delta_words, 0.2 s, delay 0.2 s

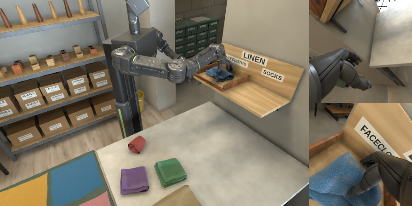R 396 564 1071, 1 100 1, 88 -2 48, 81, tips 13 -7 104, 18 87 105, 4 87 105, -11 87 102, -24 86 87. L 258 750 1269, 12 99 -6, -90 13 42, 60, tips 13 -3 104, 18 -76 105, 3 -75 105, -11 -76 102, -23 -77 91. Base. Camera 907, -4 58 81, 100 8 0

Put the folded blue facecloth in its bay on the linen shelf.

R left 5 up 15 near 2 tipaway 1 tipright 1 close 11t500509501i500497500m500498500r500493500l500494502 L right 0 tipaway 0 open 1t500500500i500500500m500500500r500500500l500500500 B500500500
